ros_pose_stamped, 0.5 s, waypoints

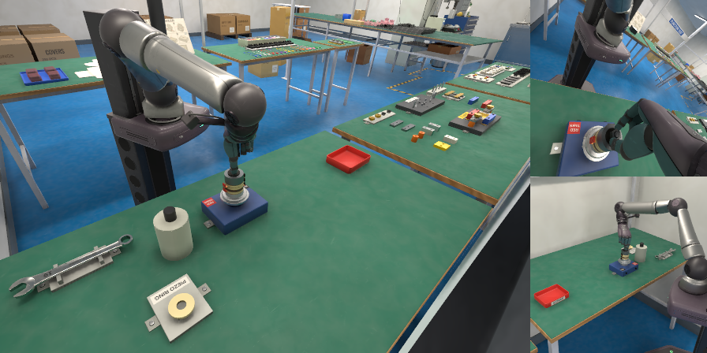R 486 -194 157, 0 0 -100, -62 79 0, 5, tips 14 33 125, 15 62 126, 6 45 63, -10 42 56, -22 42 51. Base. Camera 810 -679 542, -35 74 -58, 89 46 4
pose: {position: {x: 0.4856, y: -0.1943, z: 0.1572}, orientation: {x: 0.327, y: -0.945, z: -0.001, w: 0.002}}
gripper: {position: 0.0049}
thumb: {thumb_x: 0.0144, thumb_y: 0.0334, thumb_z: 0.1247}
index: {index_x: 0.0153, index_y: 0.0619, index_z: 0.1257}
middle: {middle_x: 0.0062, middle_y: 0.0446, middle_z: 0.0628}
ring: {ring_x: -0.0105, ring_y: 0.0423, ring_z: 0.0560}
little: {little_x: -0.0219, little_y: 0.0416, little_z: 0.0513}
base: {forward: 0.0000, left: 0.0000, turn_left: 0.000}

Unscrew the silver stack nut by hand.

pose: {position: {x: 0.4855, y: -0.1950, z: 0.1575}, orientation: {x: 0.267, y: -0.964, z: -0.001, w: 0.003}}
gripper: {position: 0.0160}
thumb: {thumb_x: 0.0146, thumb_y: 0.0240, thumb_z: 0.1248}
index: {index_x: 0.0153, index_y: 0.0708, index_z: 0.1261}
middle: {middle_x: 0.0062, middle_y: 0.0446, middle_z: 0.0649}
ring: {ring_x: -0.0105, ring_y: 0.0413, ring_z: 0.0580}
little: {little_x: -0.0219, little_y: 0.0406, little_z: 0.0533}
base: {forward: 0.0001, left: -0.0001, turn_left: 0.000}
